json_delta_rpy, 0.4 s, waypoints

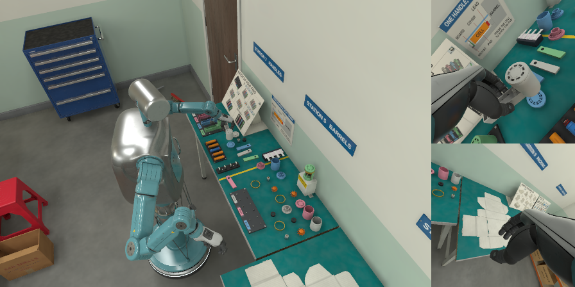R 287 -521 330, 1 0 -100, 91 -42 1, 38, tips 15 20 125, 21 73 125, 4 73 125. L 443 398 112, 0 0 -100, -100 -8 0, 19, tips 15 -28 124, 22 -62 125, 4 -62 125. Base. Camera 324 -1121 1536, 1 70 -71, 99 -9 -7

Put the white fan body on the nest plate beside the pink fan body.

{"right": {"thumb": {"thumb_x": 0.4, "thumb_y": -0.8, "thumb_z": 0.0}}, "left": {"position": {"x": -28.8, "y": 113.7, "z": -0.8}, "rotation": {"roll": -0.1, "pitch": 0.1, "yaw": 26.1}, "grip": 0.05, "thumb": {"thumb_x": 2.0, "thumb_y": -20.4, "thumb_z": -6.0}, "index": {"index_x": -1.0, "index_y": 13.4, "index_z": -4.7}, "middle": {"middle_x": 0.3, "middle_y": 7.3, "middle_z": -2.7}}, "base": {"forward": 0.0, "left": 0.1, "turn_left": 0.0}}
